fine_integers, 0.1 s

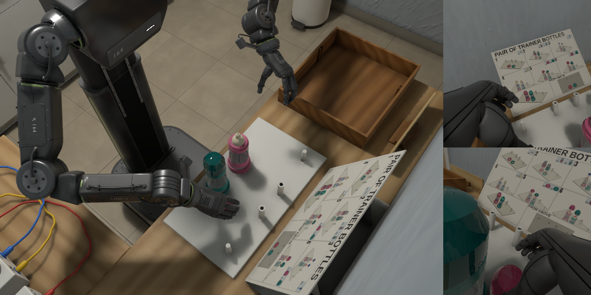R 526 -132 79, -11 42 -90, 97 25 0, 72, tips 12 -3 104, 18 82 106, 3 81 105, -11 83 103, -23 82 88. L 483 146 219, 15 -46 -88, -99 -5 -14, 74, tips 13 4 104, 18 -82 105, 3 -82 105, -11 -82 102, -24 -83 89. Base. Camera 863 -430 1074, -38 36 -85, 76 65 -6
52573,-13209,7903,-16922,-21860,-3875,7185,1244,-293,10434,1775,8166,10564,324,8138,10533,-1053,8257,10251,-2305,8204,8838,48312,14571,21914,20211,-19920,6499,7386,1301,413,10426,1776,-8218,10540,321,-8248,10515,-1069,-8239,10198,-2358,-8270,8860,0,0,0

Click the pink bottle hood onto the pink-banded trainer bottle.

52573,-13269,7948,-16920,-21852,-3870,7203,1260,-298,10432,1771,8151,10581,326,8077,10530,-1056,8193,10252,-2306,8209,8836,48374,15281,21944,20347,-19789,6578,7397,1290,391,10419,1791,-8219,10529,326,-8229,10516,-1065,-8257,10196,-2348,-8271,8868,0,-5,2
